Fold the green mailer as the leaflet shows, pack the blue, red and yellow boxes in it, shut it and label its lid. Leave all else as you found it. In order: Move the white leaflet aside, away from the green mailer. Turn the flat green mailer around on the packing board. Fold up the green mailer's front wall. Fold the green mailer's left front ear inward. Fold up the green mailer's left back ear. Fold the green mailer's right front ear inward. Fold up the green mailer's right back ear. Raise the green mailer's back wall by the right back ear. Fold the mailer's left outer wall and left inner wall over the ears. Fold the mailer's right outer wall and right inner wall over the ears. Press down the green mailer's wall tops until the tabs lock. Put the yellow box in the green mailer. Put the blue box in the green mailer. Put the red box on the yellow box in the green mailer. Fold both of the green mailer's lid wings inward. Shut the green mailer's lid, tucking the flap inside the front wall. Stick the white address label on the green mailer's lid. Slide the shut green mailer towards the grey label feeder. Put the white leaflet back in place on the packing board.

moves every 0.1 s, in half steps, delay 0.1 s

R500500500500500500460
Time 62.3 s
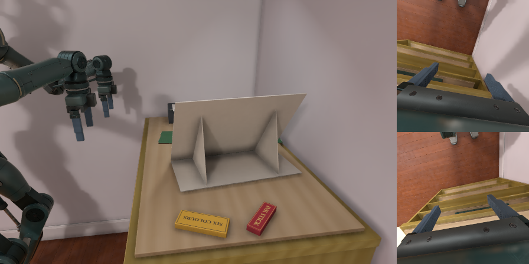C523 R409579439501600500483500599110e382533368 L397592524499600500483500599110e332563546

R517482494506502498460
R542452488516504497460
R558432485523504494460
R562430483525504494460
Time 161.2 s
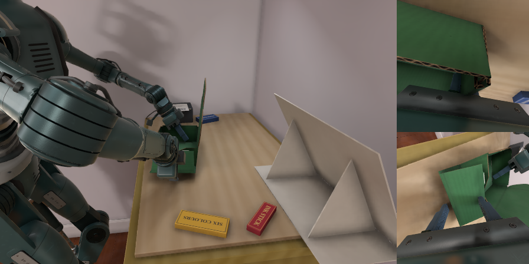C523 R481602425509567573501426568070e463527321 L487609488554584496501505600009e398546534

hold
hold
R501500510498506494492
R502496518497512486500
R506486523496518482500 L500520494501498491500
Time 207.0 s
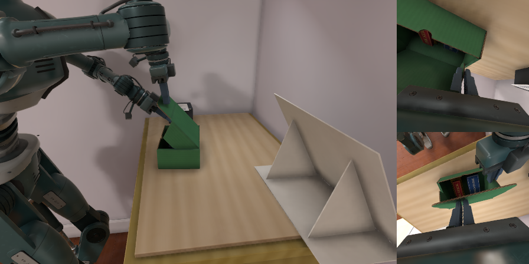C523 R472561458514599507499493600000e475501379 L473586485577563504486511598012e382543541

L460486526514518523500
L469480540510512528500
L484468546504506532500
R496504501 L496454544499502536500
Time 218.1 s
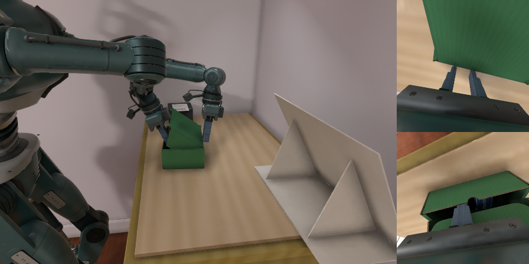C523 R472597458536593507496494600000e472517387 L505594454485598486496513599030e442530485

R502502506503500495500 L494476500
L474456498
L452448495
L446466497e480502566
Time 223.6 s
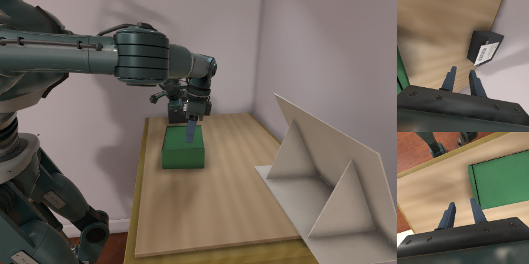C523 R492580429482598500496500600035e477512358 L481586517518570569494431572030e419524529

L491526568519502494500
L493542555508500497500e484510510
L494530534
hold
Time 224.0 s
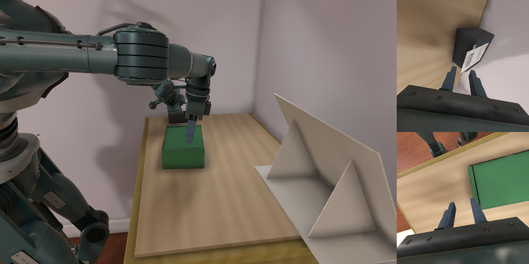C523 R491580429482598499496500600035e477512358 L479591532523558578491421561030e414526533

hold
hold
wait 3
L497500497
hold
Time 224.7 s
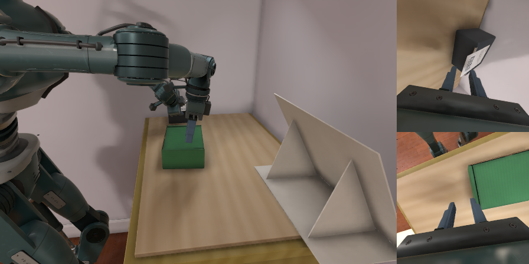C523 R491580429482598499496500600035e477512358 L478592534523558578490421561030e413526533

hold
L500500500
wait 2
L499502511500502500500
L499506523
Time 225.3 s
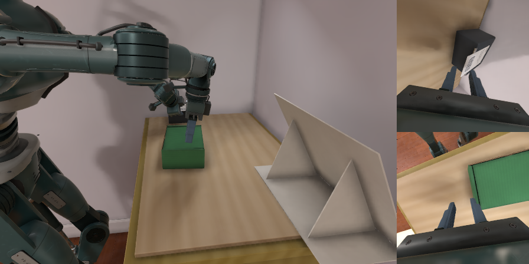C523 R491580429482598499496500600035e477512358 L478592534523558578491421561030e413526533

L498508530
L497504528
R499500498 L496490520
L499478509
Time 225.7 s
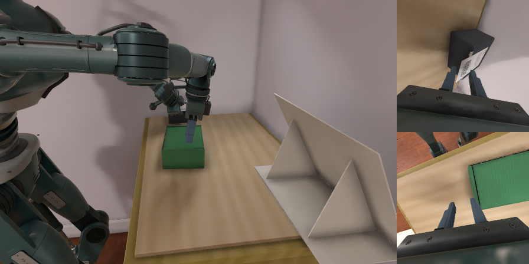C523 R491580429482598499496500600035e477512358 L477593540523558578491421561030e410526535

L501482502
hold
hold
L500500500500500500470
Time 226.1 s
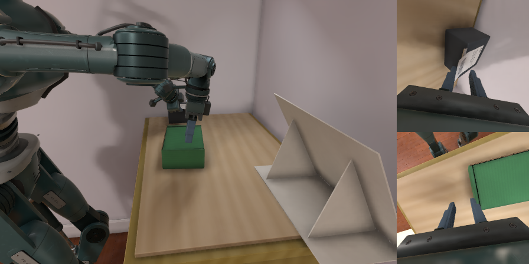C523 R491580428482598499496500600035e477512358 L477590540524558578491421561030e409525536

hold
hold
hold
hold
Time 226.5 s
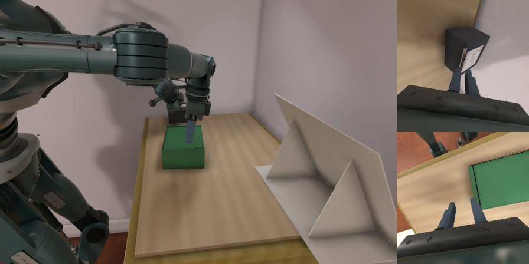C523 R491580428482598499496500600035e477512358 L477590540524558578491421561007e409524536

hold
L500500500
L500484500
L499464503
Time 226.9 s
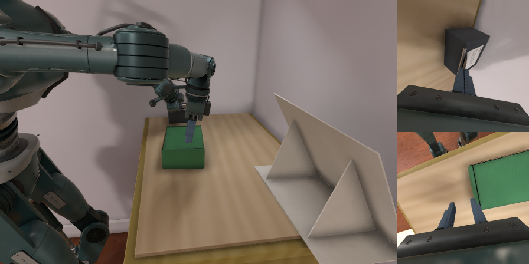C523 R491580428482598499496500600035e477512358 L477589540524558578491421561000e409524536

L499450503e489472512
L500440500e491466511
L501432496
L501426489
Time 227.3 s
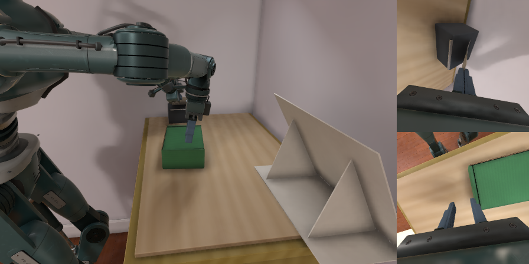C523 R491580428482598499496500600035e477512358 L477578541524558578491421561000e407519538

L502440470500512500500
L504464450500528500500
L506478441502536499500
L506484441502536499500
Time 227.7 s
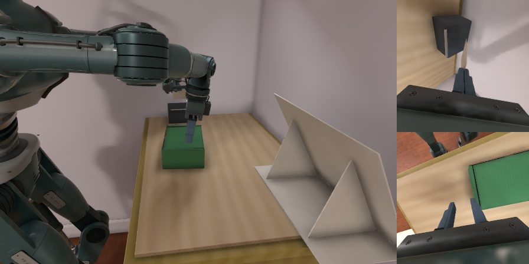C523 R491580428482598499496500600035e477512358 L478566533534558574500421562000e405514540

L504486444500536500500e489488506
L504488444500536500500e491484505
L504490444500536500500
L503492446500536500500
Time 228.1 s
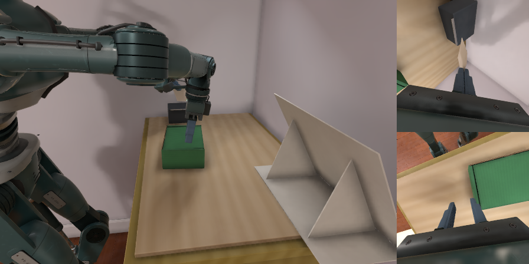C523 R491580428482598499496500600035e477512358 L479563520554557562516421559000e403512541

L502496449500536500500
L502496449500536500500
L502498449500536500500
L502500449500536500500
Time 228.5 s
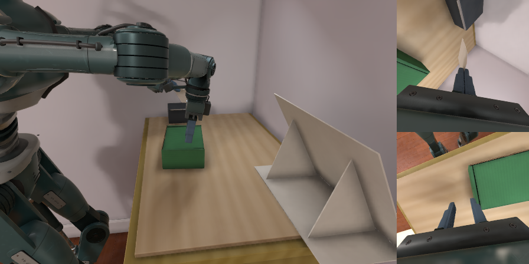C523 R491580428482598499496500600035e477512358 L479562508569557545532421552000e400511543

L503502446500536500500
L502504444500536500500e494496502
L502508444502536499500e498494501
L502508442502536499500
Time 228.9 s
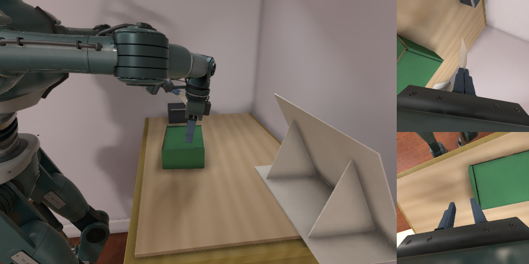C523 R491580428482598499496500600035e477512358 L479562496578557524545421541000e398511544

L503510440500536500500
L503512440501536502500
L504514437501536502500
L505516433500536500500
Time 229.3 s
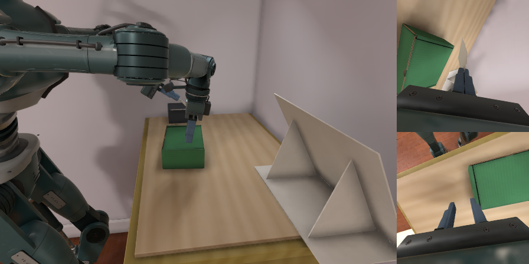C523 R491580428482598499496500600035e477512358 L480565483582557503555421527000e398511544

L504518431500536500500
R501498504 L505520427500536500500e528500489
R506494536499500503500 L506520424500536500500e536500482
R514488573499500504500 L508520423500536500500e540504476
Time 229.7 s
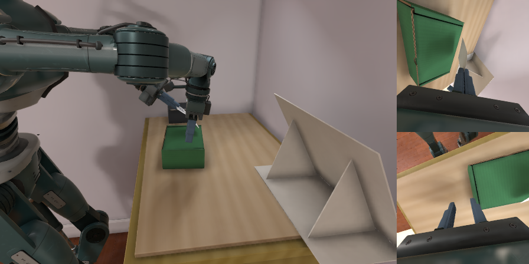C523 R492580429482598499496500600035e477512359 L481569467580557480560421511000e403512541

R518484597500500506500 L504516448500524500500
R520482599500500506500 L502506480
R515486583500500506500 L499500498498502501500
R511490564
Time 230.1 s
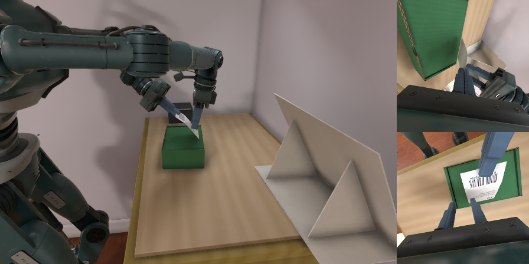C523 R495576450477597499496500600035e475513380 L482571458576557469561421502000e409513538

R511492551501500502500
R512492549501500502500
R506494532501500502500
hold
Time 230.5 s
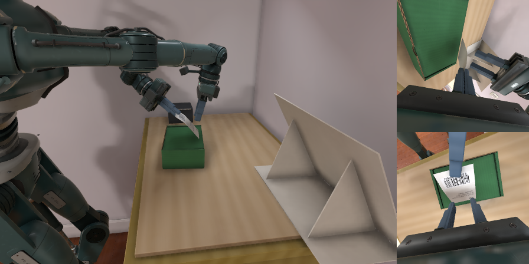C523 R497575461474596499496500600035e466514401 L482571458576557469561421503000e409513538

hold
hold
hold
R495522497 L485542499
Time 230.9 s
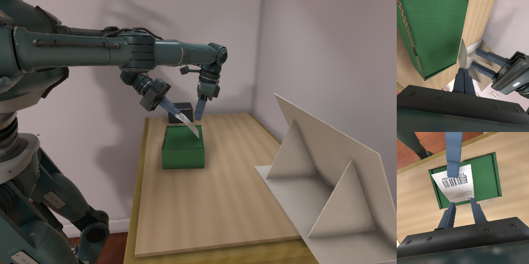C523 R497575461474596499496500600035e464514404 L482571458576557469561421503000e409513538

R492544494 L472580497
R491552492 L474574498
R489550493 L483546499
R489550493 L487534500500502500500
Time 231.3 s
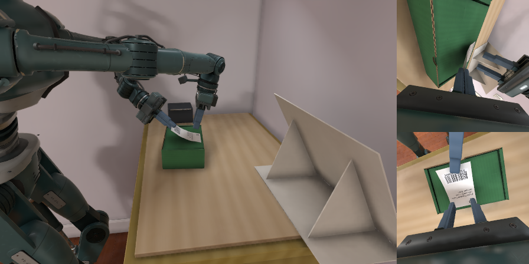C523 R496583460474597499496500600035e466518401 L477584457576557469561421503000e407522538

R489548493 L489532499
R494540496 L494522500
R497528499
R498514501
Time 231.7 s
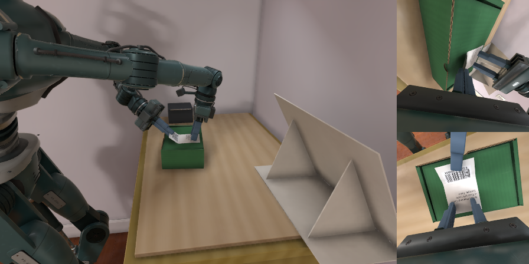C523 R494593459474597499496500600035e466523399 L475590457576557468561421503000e406527538

hold
hold
L500498500500500500514
hold
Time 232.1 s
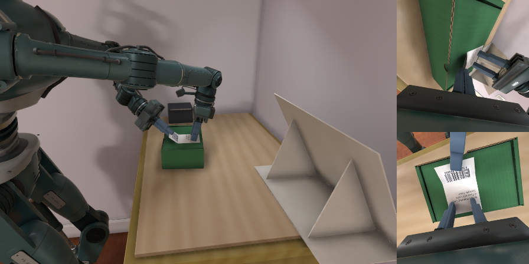C523 R494593459474597499496500600035e465523400 L475590457576557468561421503000e405527538

hold
hold
L489494504
L475482513e483482512
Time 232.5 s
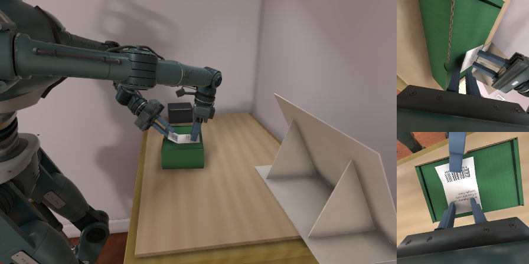C523 R494593459474597499496500600035e465523400 L475589457576557468561421503014e405527538

L466474524501500504500
L463474540501500508500
R496504501 L463478561499500515500
R490490501 L465480579499500522500
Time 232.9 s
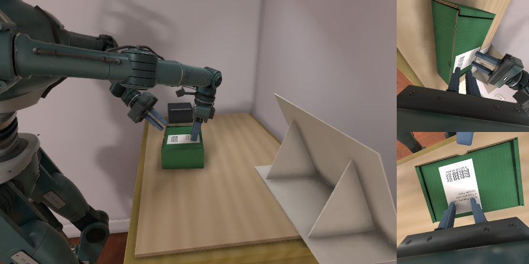C523 R494593459474597499496500600035e465523400 L467584464573560468564423502014e398521543

R471486501 L471480584499498523500
R447492499500500500500 L481482570500498525500
R446508497 L498492549504498526500e484462503
R470520498 L515500533508496525500e512480498
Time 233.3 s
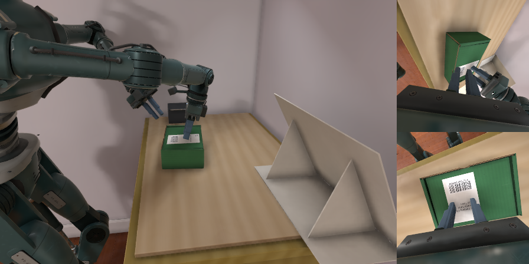C523 R485591459475597499495500600035e469522393 L462580481561573469577436503014e384507548

R491520499 L522506520509494527500e542484488
L527506512511494526500e551484487
R496504499 L528506509511496526500e555492482
R494490500 L528506509511496526500e556488479
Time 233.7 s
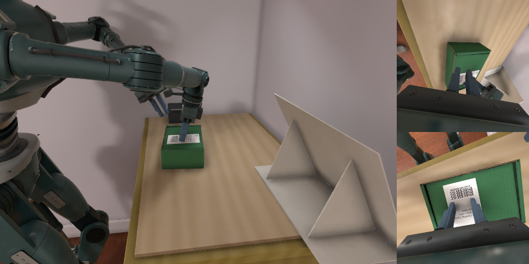C523 R483593459475597499496500600035e470523391 L467581485547585477588452501014e391503546

R474486498 L528504509510494524500e554484478
R449492498 L526504508510494524500
R446510497 L526504508511496526500
R472520499 L528504509511496526500
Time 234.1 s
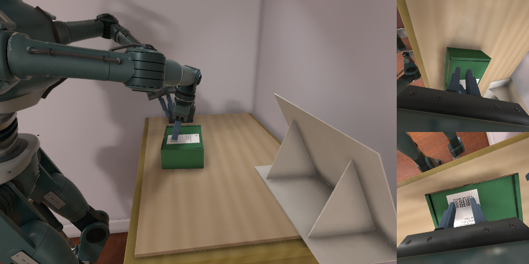C523 R476592459474597499495500600035e471522388 L473583487530594486595470501014e403501541

R491520499 L528504509510494524500
L527504510510494524500
R504496494 L527504512511496526500
R515468487499500498500 L527504510511496526500
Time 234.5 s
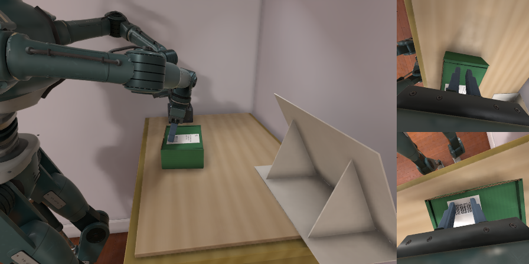C523 R474593458475597499496500600035e471523387 L479583489512599495599489503014e415499533

R525438481500500494500 L519502506508496518500
R528428478501500491500e515448474 L509500501504498507500
R527430478501500491500
R527432478500500494500 L501502502
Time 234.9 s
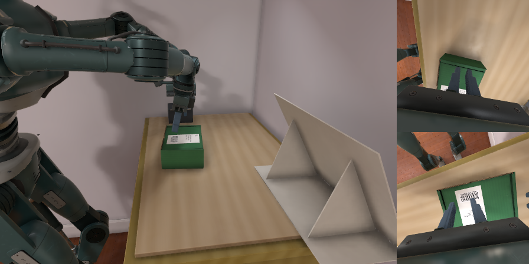C523 R479581454480598499496500600035e474515382 L482584490500600500600500505014e423499527

R520450483499500496500
R508476493
hold
hold
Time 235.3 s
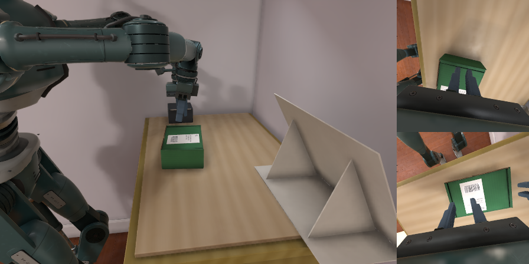C523 R483572451482598499496500600035e475509378 L482584490501600500600499505014e423499527

hold
hold
R525492481505514496500 L501508483500500500536
R551482462510528492500 L502518468
R561478454512534492500 L503522459
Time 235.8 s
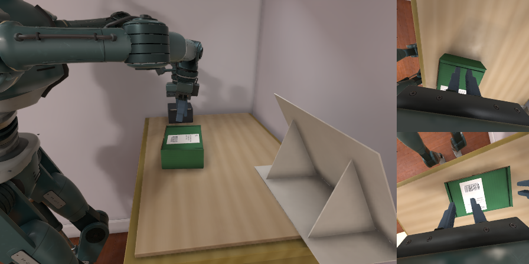C523 R484571450484599501500499600035e476508376 L482585489501600500600499505019e423500526

R561478454512534492500 L504522461
R559478457509534490500 L502524468
R559480457509534489500 L502526470
R559480455509534489500 L502530480
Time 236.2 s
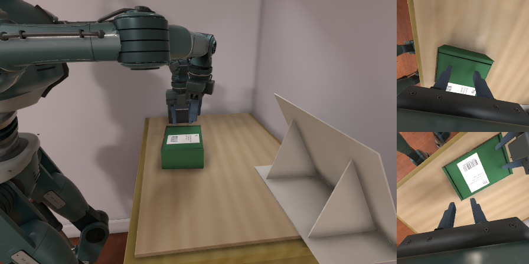C523 R498566440492599513525490596035e477506361 L483590481501600500600499505050e428502522

R559478455507534489500 L501534491
R557478458504534488500 L501522497
R557480458506534487500 L499510503
R561482454506534487500 L494510525
